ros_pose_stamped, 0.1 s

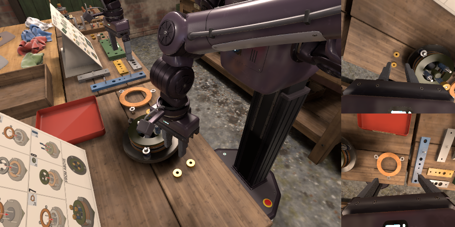R 426 -335 202, 0 0 -100, 19 -98 -1, 110. L 433 122 124, 0 0 -100, 36 -93 0, 38. Base. Camera 574 424 537, -30 -68 -66, -90 44 -5
right_pose: {position: {x: 0.4263, y: -0.3346, z: 0.2021}, orientation: {x: -0.996, y: -0.095, z: 0.000, w: 0.002}}
right_gripper: {position: 0.1100}
left_pose: {position: {x: 0.4326, y: 0.1217, z: 0.1239}, orientation: {x: 0.983, y: 0.185, z: 0.002, w: 0.000}}
left_gripper: {position: 0.0380}
base: {forward: 0.0000, left: 0.0000, turn_left: 0.000}

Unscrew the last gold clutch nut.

right_pose: {position: {x: 0.4268, y: -0.3348, z: 0.2018}, orientation: {x: -0.996, y: -0.095, z: 0.000, w: 0.003}}
left_pose: {position: {x: 0.4334, y: 0.0923, z: 0.1463}, orientation: {x: 1.000, y: 0.000, z: 0.001, w: 0.000}}
